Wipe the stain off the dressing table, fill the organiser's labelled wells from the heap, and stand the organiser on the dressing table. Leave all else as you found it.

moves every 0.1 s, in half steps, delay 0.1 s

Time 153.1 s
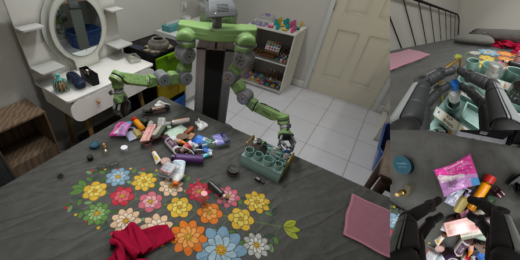C537 R389738603500600500545500589047t519468646i518531646m482532647r482468646e452694644 L652754539489518402401500511003t518511644i518492644m482485647r482515647e599726646

Lt500480489i500527483m500533481r500467481
Lt500469480i500540467m500547465r500453465
Li500535470
Lt500480487i500528479m500540474r500460474
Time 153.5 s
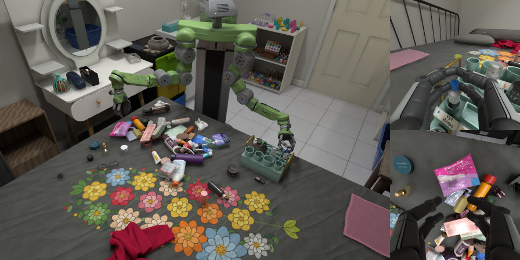C537 R389738604500600500545500589047t519468646i518531646m482532647r482468646e452694644 L652754539489518402401500511000t518506642i518496642m482486646r482513646e599726646

Lt500487492i500520487m500532482r500468482
Lt500493497i500512494m500524489r500476489
Lt500501500i500503499m500515494r500486494
Lt500507503i500493504m500505499r500495499
Lt500506502i500493503r500495498
hold
Lt500488494i500516490m500524488r500476488
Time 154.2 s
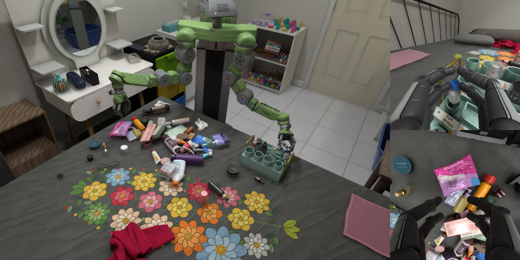C537 R389738604500600500545500589047t519468646i518531646m482532647r482468646e452694644 L652754539489518402401500511005t518512644i518490645m482485647r482515647e599726646

L500500500503500500500t500473485i500535475m500541474r500459474
L501502498508500499500t500469479i500540466m500548462r500452463
L500502497513502497500t500478486i500530478m500542471r500458472
L500502497515502497500t500485491i500523486m500535480r500466480
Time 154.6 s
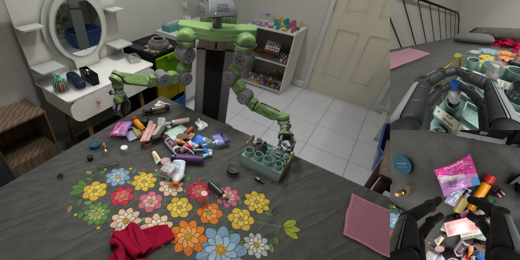C537 R389738604500600500545500589047t519468646i518531646m482532647r482468646e452694644 L652754539489522403401500511000t518505642i518496641m482487646r482513646e599726646

L501508498513500497500t500492495i500515492m500526487r500474487
L501516498t500498499i500506498m500517493r500483493
L500524500t500505502i500496503m500508498r500493498
L502530501t500506502i500493503m500505498r500495498
